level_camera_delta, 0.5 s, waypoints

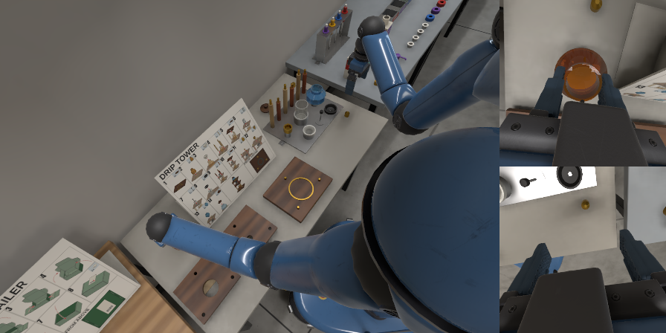R 314 792 796, 0 100 0, 64 0 77, 94. L -376 872 263, -26 94 22, 65 0 76, 47. Base. Camera 988, -11 86 49, 99 12 0

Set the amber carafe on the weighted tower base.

R501500500500500500500 L689462488500520500494 B500500500
